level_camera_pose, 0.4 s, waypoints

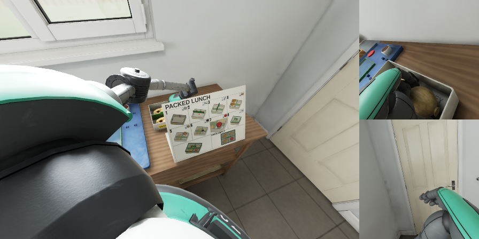R 424 78 175, 10 60 79, 95 -30 11, 96, tips 15 -12 123, 21 106 124, 4 106 125, -13 107 122, -28 104 102. L -30 561 615, 2 99 12, 96 1 -26, 45, tips 16 -5 125, 15 -86 125, 6 -45 63, -10 -43 56, -22 -42 51. Base. Head 40 48. Camera 1454, -1 75 66, 100 1 0
R606519294510560579595470511096t500500500i500500500m500500500r500500500l500500500 L493640404502599512596501474045t500500500i500500500m500500500r500500500l500500500 B500500500 E500500

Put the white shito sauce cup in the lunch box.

L493635404502599512596501474047t499501500i500497500m500501506r500502506l501502505
